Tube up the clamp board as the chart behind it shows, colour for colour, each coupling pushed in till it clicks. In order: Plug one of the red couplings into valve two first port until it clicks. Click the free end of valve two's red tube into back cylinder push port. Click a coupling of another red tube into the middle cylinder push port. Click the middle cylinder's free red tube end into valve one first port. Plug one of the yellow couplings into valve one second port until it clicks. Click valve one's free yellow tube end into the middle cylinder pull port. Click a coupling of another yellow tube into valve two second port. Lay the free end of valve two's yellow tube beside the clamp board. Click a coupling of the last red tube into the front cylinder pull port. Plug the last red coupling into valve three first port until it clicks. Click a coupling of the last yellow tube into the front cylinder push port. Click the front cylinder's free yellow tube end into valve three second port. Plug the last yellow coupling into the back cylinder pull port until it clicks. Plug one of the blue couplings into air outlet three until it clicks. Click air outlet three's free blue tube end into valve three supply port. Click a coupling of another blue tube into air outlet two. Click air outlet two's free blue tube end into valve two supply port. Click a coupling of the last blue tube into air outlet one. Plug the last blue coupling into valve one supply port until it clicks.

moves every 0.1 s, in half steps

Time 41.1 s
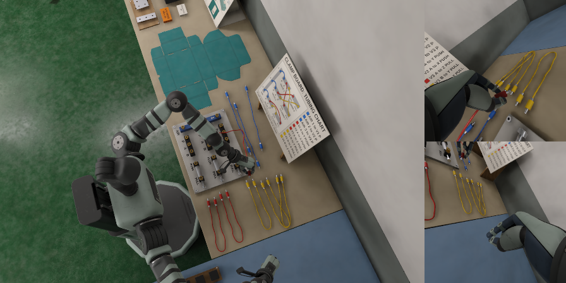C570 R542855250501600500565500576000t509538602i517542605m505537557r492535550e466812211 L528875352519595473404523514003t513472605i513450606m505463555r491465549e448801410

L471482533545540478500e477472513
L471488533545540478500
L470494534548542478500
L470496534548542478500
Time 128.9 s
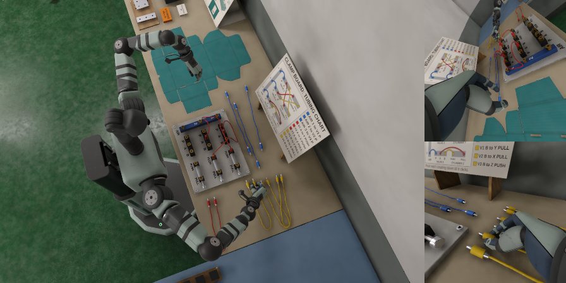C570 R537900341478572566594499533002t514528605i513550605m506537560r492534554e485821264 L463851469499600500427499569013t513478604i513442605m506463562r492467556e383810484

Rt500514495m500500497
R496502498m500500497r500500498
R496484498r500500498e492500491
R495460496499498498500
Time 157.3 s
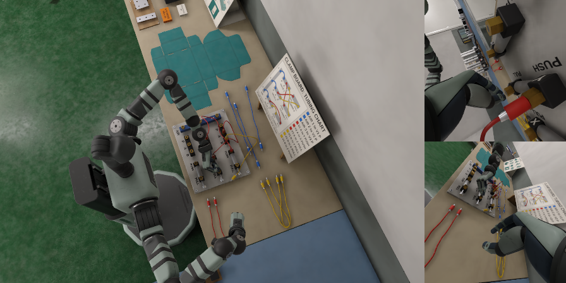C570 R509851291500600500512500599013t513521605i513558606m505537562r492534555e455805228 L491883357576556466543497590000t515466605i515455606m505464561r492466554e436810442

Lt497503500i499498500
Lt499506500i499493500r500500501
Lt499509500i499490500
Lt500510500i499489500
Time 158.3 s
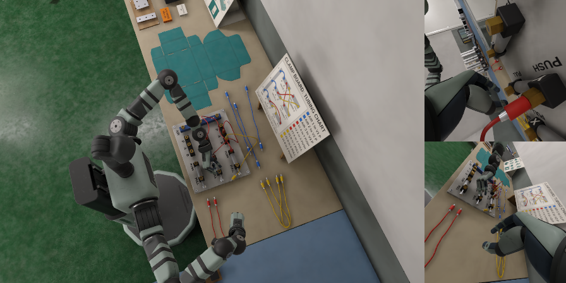C570 R509851291500600500512500599013t513521605i513558606m505537562r492534555e455805228 L491883357576556466543497590013t513479605i513443606m505464562r492466555e436810442

L503480498500496507500
L511458495499492517500
L517442494498486530500
L519436492496478541500
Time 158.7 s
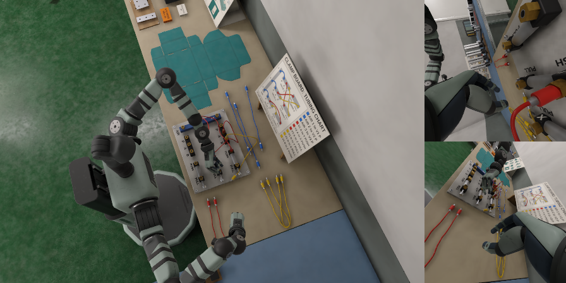C570 R509851291500600500512500599013t513521605i513558606m505537562r492534555e455805228 L494874356568568471535505594013t513479605i513443606m505464562r492466555e435804439

L521440491496472548500
L523452492494470549500
L527462490493466552500
L527474490494464549500
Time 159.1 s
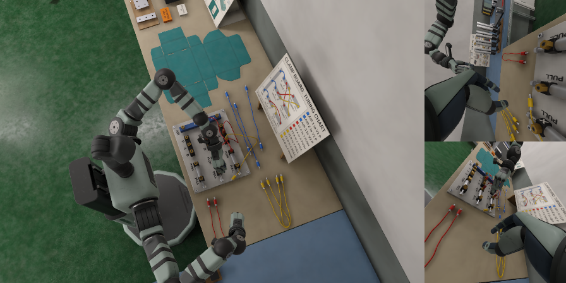C570 R509851291500600500512500599013t513521605i513558606m505537562r492534555e455805228 L498865354543588482508517598013t513479605i513443606m505464562r492466555e436796433

L529488490494464549500
L529502490493462548500e530518473
L525514491492460546500
L522522493492460546500
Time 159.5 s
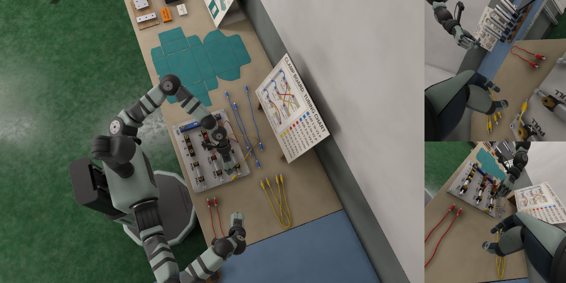C570 R509851291500600500512500599013t513521605i513558606m505537562r492534555e455805228 L503866352518597485477519596013t513479605i513443606m505464562r492466555e442798428

L518530495492460546500
L517534496491460544500
L515540497491458542500
L515550497491458542500
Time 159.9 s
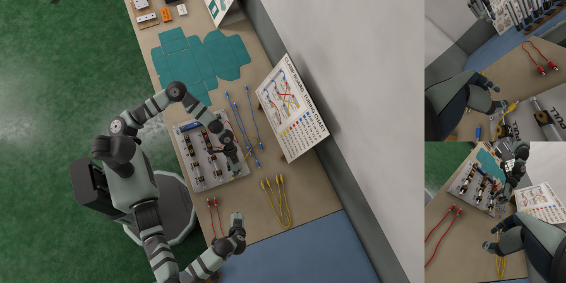C570 R509851291500600500512500599013t513521605i513558606m505537562r492534555e455805228 L507875351486597478440509580013t513479605i513443606m505464562r492466555e447805424

L515560497491464537500
L513564498494470530500
L507554500497482517500
L502538499
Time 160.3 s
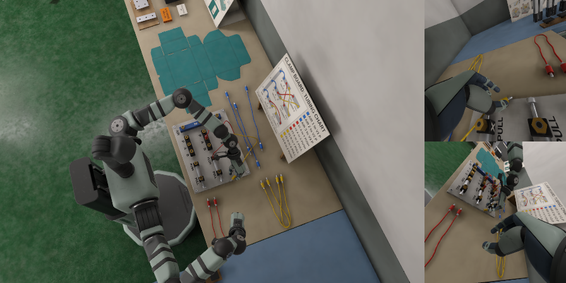C570 R509851291500600500512500599013t513521605i513558606m505537562r492534555e455805228 L510887350473592470426500567013t513479605i513443606m505464562r492466555e452815420

L497520499
L497506502
hold
hold
L504510502498502504500
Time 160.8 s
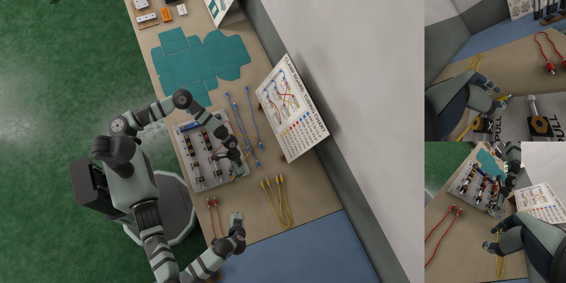C570 R509851291500600500512500599013t513521605i513558606m505537562r492534555e455805228 L510889350473592470426500567013t513479605i513443606m505464562r492466555e452817420

L508522502494504506500
L507526503
L503520505
L498510504500500500500
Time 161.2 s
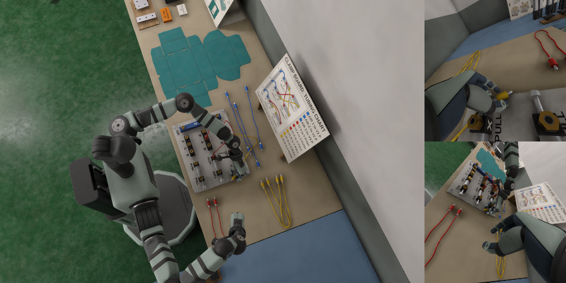C570 R509851291500600500512500599013t513521605i513558606m505537562r492534555e455805228 L512893350470590469427500569013t513479605i513443606m505464562r492466555e454821418

hold
hold
hold
L498500501t499498500i499503500
Lt500494500i500506500
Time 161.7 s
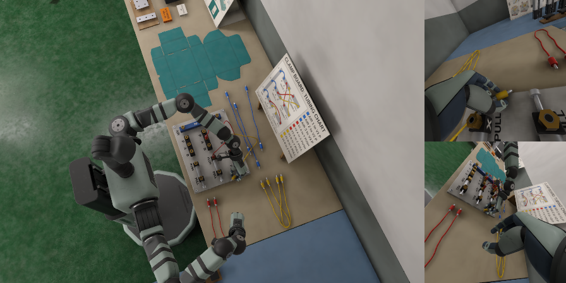C570 R509851291500600500512500599013t513521605i513558606m505537562r492534555e455805228 L512894350470590469427499569012t513478605i513444606m505464562r492466555e454821418

Li500506500
Li501507500
Lt499494500i501507500
L498500501i501507500
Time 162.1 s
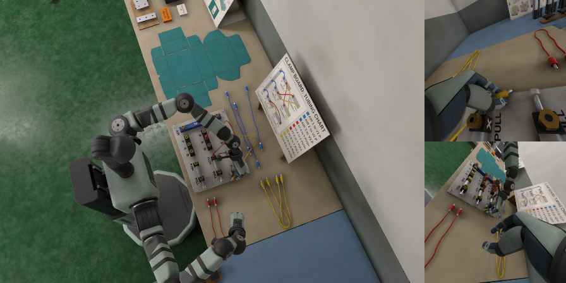C570 R509851291500600500512500599013t513521605i513558606m505537562r492534555e455805228 L512894351470590469427499569004t514474605i513451607m505464562r492466555e454821418

Lt499495498i500505498
Lt499490496i501509496m500500498r500500498
Lt500486495i502513494m500500497
Lt500485495r500500497
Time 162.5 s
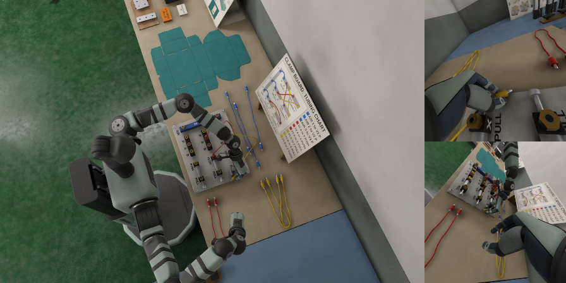C570 R509851291500600500512500599013t513521605i513558606m505537562r492534555e455805228 L512894350470590469427499569003t514473604i513452606m505464560r492466554e454821418

Lt500487496i502513495m500500497
Lt500492498i502510497r500500498
Lt499493499i501508498m500500497r500500498
Lr500500498
Li501509497m500500498r500500498
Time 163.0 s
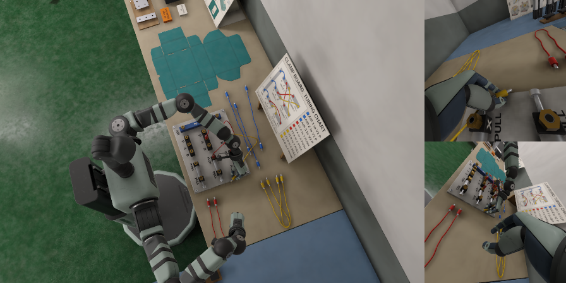C570 R509851291500600500512500599013t513521605i513558606m505537562r492534555e455805228 L512894350470590469427499569002t514472605i513451606m505464557r492466551e454821418

Lt500491497i502511496m500499498r500499498
Lt500490497i502513496
Lt500489496i502513495m500500498r500499498
Lt499493498i501509497m500500498
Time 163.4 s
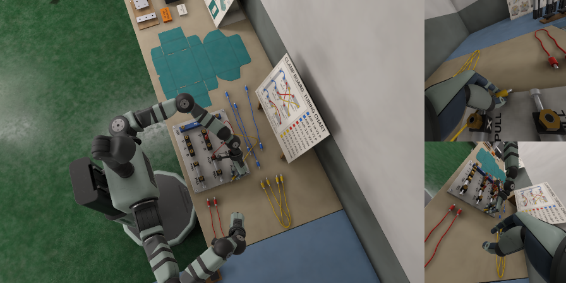C570 R509851291500600500512500599013t513521605i513558606m505537562r492534555e455805228 L512894351470590469427499569002t514472605i513452606m505463554r492465548e454821418

Lt500491497i502511496r500499499
Lt499493498i501509497m501500500
L498496501t500491497i502511496m500500501
L498480501t499493498i501509497r500500501
L497458502501502497500
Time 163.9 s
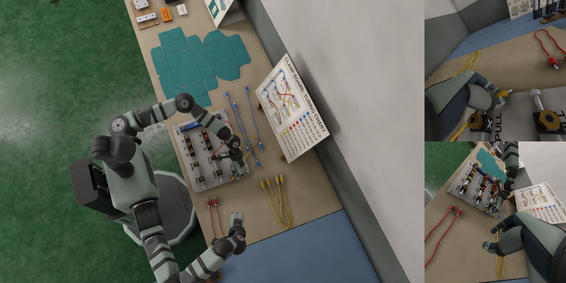C570 R509851291500600500512500599013t513521605i513558606m505537562r492534555e455805228 L512894351470590469427499569003t514472605i513452606m505463554r492464548e454820418

L491432501501510487500m500500501e489460512
L487418502504518476500e482450519
L483422504508526464500t501492498
L482436502511532455500
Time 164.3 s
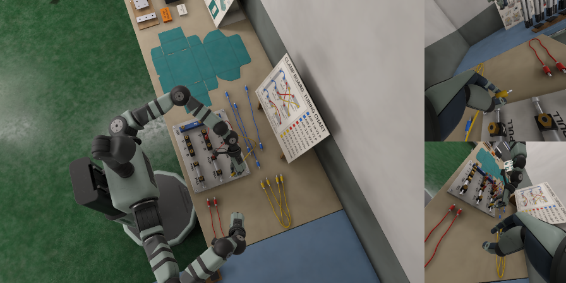C570 R509851291500600500512500599013t513521605i513558606m505537562r492534555e455805228 L510878351482595475437508577003t513473605i513452606m505463555r492464549e450810422

L481448500512534452500
L482456502512534452500
L483462504513534451500
L482466505513534451500
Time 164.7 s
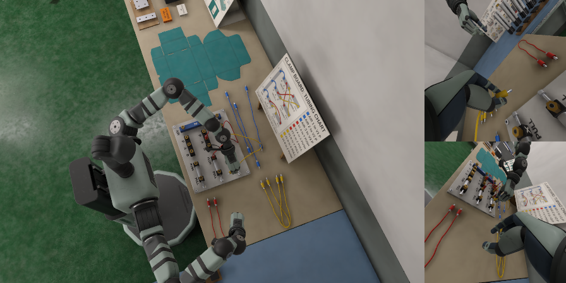C570 R509851291500600500512500599013t513521605i513558606m505537562r492534555e455805228 L508868352514598485465519592003t513473605i513452606m505463555r492464549e444799425

L479468504513532451500e474474519
L477468505512530449500
L469474508514530448500
L462484511517528449500
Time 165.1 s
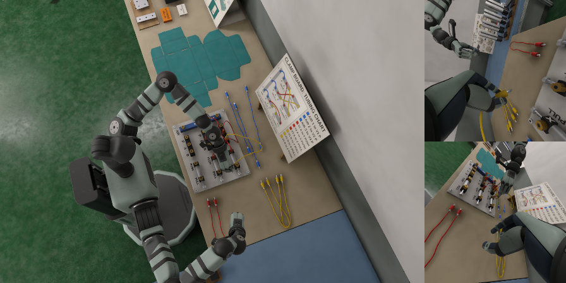C570 R509851291500600500512500599013t513521605i513558606m505537562r492534555e455805228 L505862353543590488491518598003t513473605i513452606m505463555r492464549e437793430

L451504513517526449500
L448528515515524450500
L452548515513518458500e494536535
L463558512509512470500
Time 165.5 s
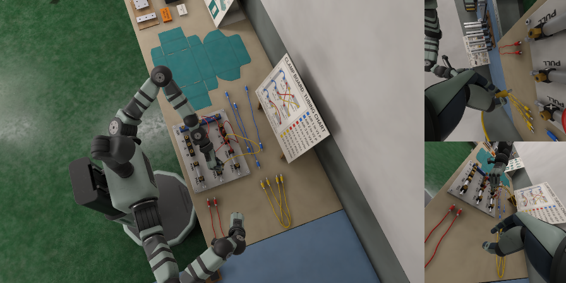C570 R509851291500600500512500599013t513521605i513558606m505537562r492534555e455805228 L496864355571569486514505599003t513473605i513452606m505463555r492464549e433795437

L478554507506506484500
L489540502
L494522499
hold
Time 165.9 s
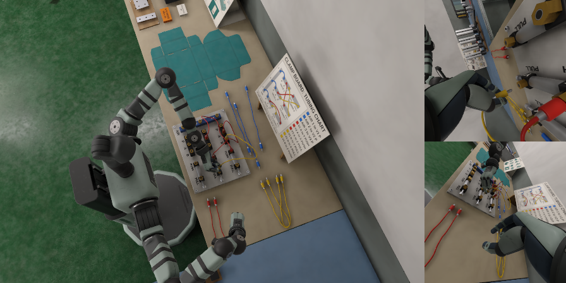C570 R509851291500600500512500599013t513521605i513558606m505537562r492534555e455805228 L492875356577562486518500598003t513473605i513452606m505463555r492464549e435802438

hold
hold
hold
hold
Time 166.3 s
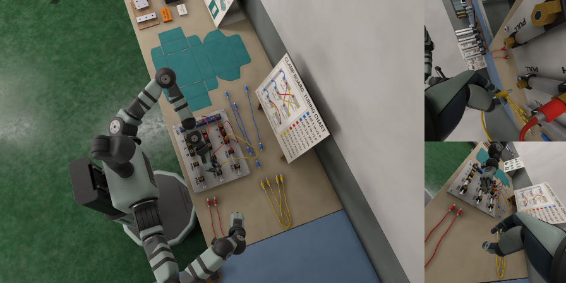C570 R509851291500600500512500599013t513521605i513558606m505537562r492534555e455805228 L492875356577562486518500598003t513473605i513452606m505463555r492464549e435802438

L498500501
L496508501498500494500
L493518500496500491500
L494518502497500492500
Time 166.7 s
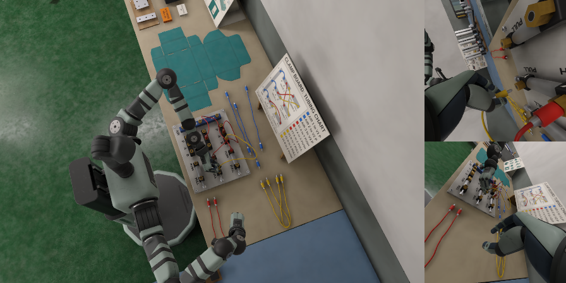C570 R509851291500600500512500599013t513521605i513558606m505537562r492534555e455805228 L492877356580559485518500598003t513473605i513452606m505463555r492464549e436805439

L497514502
L497510499
L497508499
L498508501
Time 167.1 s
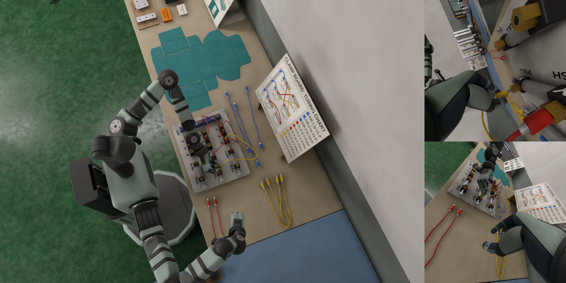C570 R509851291500600500512500599013t513521605i513558606m505537562r492534555e455805228 L492879356580558485518500598003t513473605i513452606m505463555r492464549e437808440

L497506502
hold
L497502502t502491498
Lt502490497i501510497
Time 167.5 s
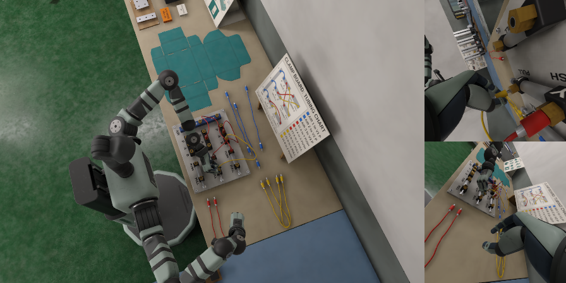C570 R509851291500600500512500599013t513521605i513558606m505537562r492534555e455805228 L492880356580557485518501598003t513473605i513452606m505463555r492464549e437808440

Lt503489497i502511497m500500499r500500499
Lt502488496i502512495m500500498
L498502501500504500500t503483494i503518493
L498504504500514500500t503476490i505524488
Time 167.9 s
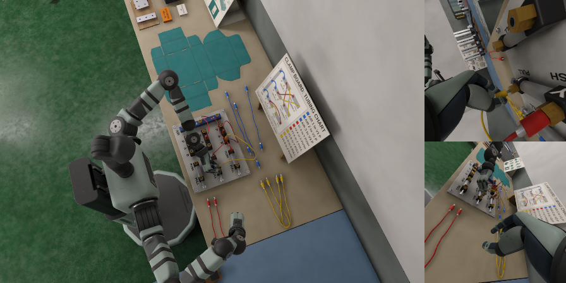C570 R509851291500600500512500599013t513521605i513558606m505537562r492534555e455805228 L492880356580557484519501598002t514472605i513452606m505463554r492464548e437808440

L499506506500520500500t503475490i505525488
L497508507500524500500r500499499
L497510507500524500500
L497512507500524500500
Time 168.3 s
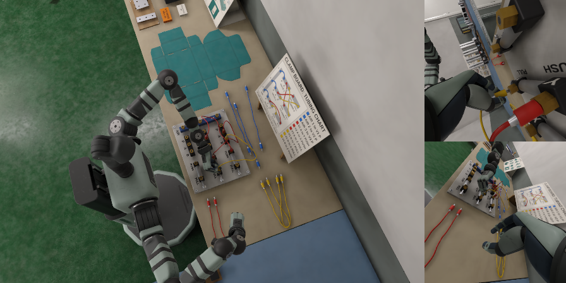C570 R509851291500600500512500599013t513521605i513558606m505537562r492534555e455805228 L492881356578557472533501594000t513470604i513452606m505463553r492464547e436809441

L497512507501518502500
hold
L498510504501502502500
L496510505
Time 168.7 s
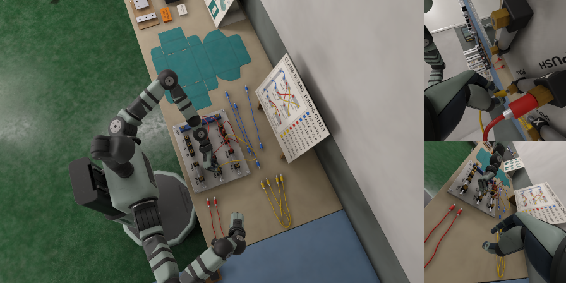C570 R509851291500600500512500599013t513521605i513558606m505537562r492534555e455805228 L492881356575556464543501590000t512470604i513452606m505463553r492463547e437809441

Lt506477490i505526487m500499499
hold
hold
hold
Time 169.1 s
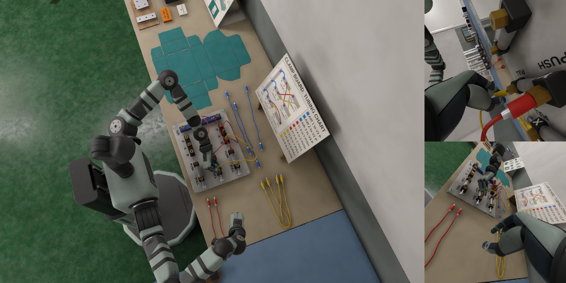C570 R509851291500600500512500599013t513521605i513558606m505537562r492534555e455805228 L492881356574556464543501590001t513470604i513452606m505462553r492463547e437809441

hold
L495508503501490502500
L494510502501480502500
L494512502501476502500
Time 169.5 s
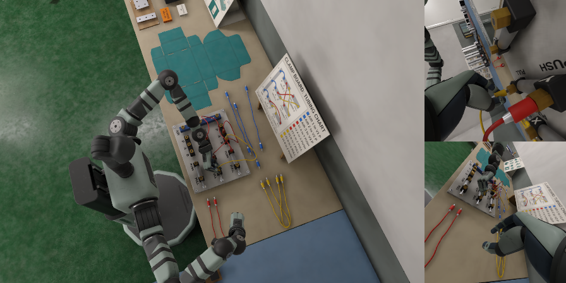C570 R509851291500600500512500599013t513521605i513558606m505537562r492534555e455805228 L492881356577556469536501593001t513470604i513452606m505462553r492463547e437810441

L494512502502478503500
L493512504502486503500
L493510504e499510506
Le499510506
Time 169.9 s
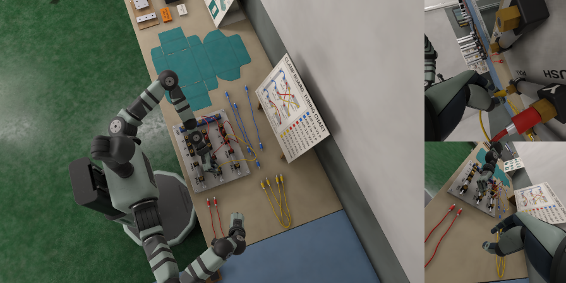C570 R509851291500600500512500599013t513521605i513558606m505537562r492534555e455805228 L492882356579557478526501597000t512470604i513452606m505462553r492463547e437810441

hold
Lt505483493i504520491
L495506503t502494498i501507498
L497500502503500501500t500501500i500499500
